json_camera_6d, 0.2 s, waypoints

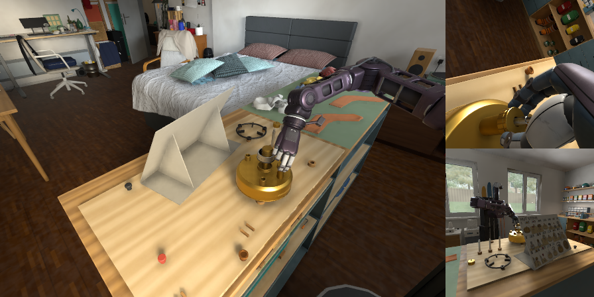R 185 49 671, -18 76 62, -27 57 -78, 23, tips 11 21 104, 20 56 106, 5 57 105, -8 33 51, -18 33 46. Base. Camera 573, -1 -82 -58
{"arm": {"position": [0.185, 0.049, 0.671], "rotation": [0.944, 0.312, -0.107, -0.275, 0.567, -0.777], "gripper": 0.023, "thumb": [0.011, 0.021, 0.104], "index": [0.020, 0.056, 0.106], "middle": [0.005, 0.057, 0.105], "ring": [-0.008, 0.033, 0.051], "little": [-0.018, 0.033, 0.046]}, "base": [0.000, 0.000, 0.000]}

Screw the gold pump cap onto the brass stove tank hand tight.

{"arm": {"position": [0.185, 0.048, 0.670], "rotation": [0.784, 0.502, -0.365, -0.601, 0.467, -0.649], "gripper": 0.008, "thumb": [0.015, 0.036, 0.100], "index": [0.018, 0.046, 0.103], "middle": [0.005, 0.051, 0.103], "ring": [-0.008, 0.034, 0.049], "little": [-0.018, 0.034, 0.044]}, "base": [0.000, 0.000, 0.000]}
